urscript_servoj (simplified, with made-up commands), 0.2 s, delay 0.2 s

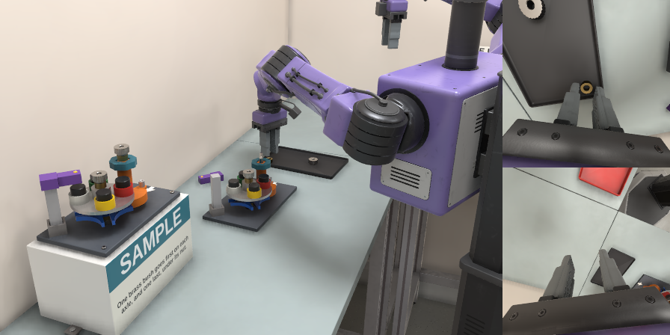R joints 135 66 72 98 -11 -144 36, 449 -350 325, 0 0 -100, -82 57 0, 40. L joints 104 -9 45 48 -22 -81 63, 603 -14 42, 0 0 -100, 3 100 0, 23. Torso joints 691. Base. Camera -473 1036 653, 68 -61 -41, -68 -74 -1
right: servoj([2.3647, 1.1490, 1.2644, 1.7186, -0.1900, -2.5162, 0.6296])
right: rq_move(147)
left: servoj([1.8154, -0.1544, 0.7783, 0.8302, -0.3819, -1.4125, 1.0937])
left: rq_move(192)
set_torso([0.691])
set_base([0.000, 0.000, 0.0000])

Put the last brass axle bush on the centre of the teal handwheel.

left: servoj([1.8201, -0.1910, 0.6994, 0.8054, -0.3027, -1.3869, 1.4085])
set_base([0.000, 0.000, 0.0001])
